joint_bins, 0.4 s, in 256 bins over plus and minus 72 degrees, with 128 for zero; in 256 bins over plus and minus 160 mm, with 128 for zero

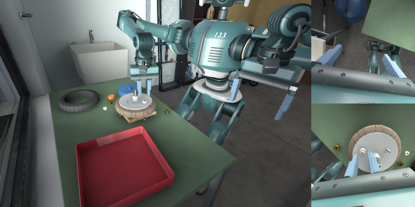R joints 106 24 -104 101 -77 80 9, 431 -59 110, 0 0 -100, 91 -42 0, 26. L joints 101 77 -78 125 106 -108 50, 328 320 195, -2 1 -100, -1 -100 -1, 110. Torso joints 333. Base. Camera 781 415 412, -57 -64 -52, -76 65 3

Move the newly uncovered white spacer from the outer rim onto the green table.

126 128 127 128 126 126 129 61 128 128 128 128 128 128 128 255 128 128 128 128
